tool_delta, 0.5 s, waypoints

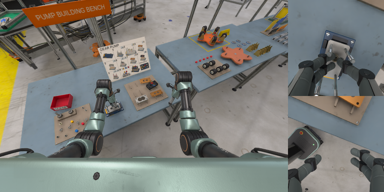R 209 655 398, 0 100 0, 63 0 78, 63, tips 0 -40 145, 12 39 147, -12 40 146. L -228 725 398, 2 100 -2, 66 -3 -75, 2, tips 0 10 146, 12 -9 147, -12 -8 147. Base. Head 0 56. Camera 777, 0 83 55, 100 0 0

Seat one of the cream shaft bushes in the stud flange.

R500500500500500500501t500500500i500501500m500500500 L500500510500500500498t500485494i500513496m500513496 B500500500 E501500
